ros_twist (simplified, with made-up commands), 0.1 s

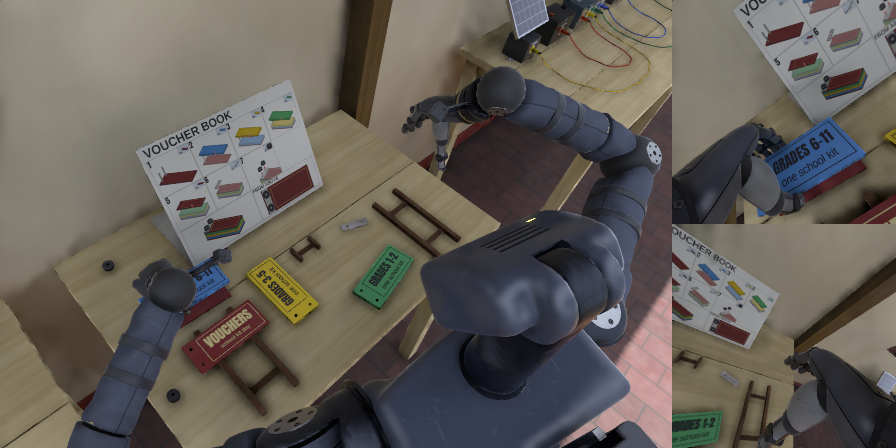R 481 -233 311, 0 0 -100, 100 0 0, 96, tips 15 -12 123, 21 106 124, 4 106 125, -13 107 122, -28 104 102. L 512 289 66, 3 -8 -100, -98 -22 -1, 67, tips 15 -6 124, 21 -87 125, 4 -87 125, -12 -87 122, -28 -84 109. Base. Camera -34 313 928, 52 -37 -77, -47 -88 10

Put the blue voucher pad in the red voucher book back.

right_twist: {linear: {x: 0.000, y: 0.000, z: 0.000}, angular: {x: 0.00, y: 0.00, z: 0.00}}
right_gripper: {position: 0.096}
right_thumb: {thumb_x: 0.000, thumb_y: 0.000, thumb_z: 0.000}
right_index: {index_x: 0.000, index_y: 0.000, index_z: 0.000}
right_middle: {middle_x: 0.000, middle_y: 0.000, middle_z: 0.000}
right_ring: {ring_x: 0.000, ring_y: 0.000, ring_z: 0.000}
right_little: {little_x: 0.000, little_y: 0.000, little_z: 0.000}
left_twist: {linear: {x: 0.001, y: 0.003, z: -0.019}, angular: {x: 0.00, y: 0.00, z: 0.00}}
left_gripper: {position: 0.052}
left_thumb: {thumb_x: 0.000, thumb_y: 0.000, thumb_z: 0.000}
left_index: {index_x: 0.000, index_y: 0.000, index_z: 0.000}
left_middle: {middle_x: 0.000, middle_y: 0.000, middle_z: 0.000}
left_ring: {ring_x: 0.000, ring_y: 0.000, ring_z: 0.000}
left_little: {little_x: 0.000, little_y: 0.000, little_z: 0.000}
cmd_vel: {linear: {x: 0.000, y: 0.000}, angular: {z: 0.00}}
